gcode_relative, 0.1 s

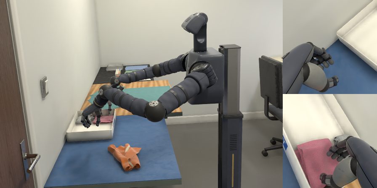R 631 -298 52, 1 1 -100, 81 59 1, 44, tips 15 18 124, 21 76 126, 4 77 126, -12 77 122, -27 79 109. L 640 145 140, -4 -17 -98, -97 24 0, 28, tips 15 -25 124, 21 -69 125, 4 -69 125, -12 -69 122, -28 -71 109. Base. Camera 349 1844 748, 2 -97 -26, -100 0 -6

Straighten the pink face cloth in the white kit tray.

T1 G91 G1 X0.0 Y0.2 Z-5.9 A0.3 B-0.1 C0.0 S43.9
T2 G91 G1 X0.0 Y0.0 Z0.0 A0.0 B0.0 C0.0 S28.3
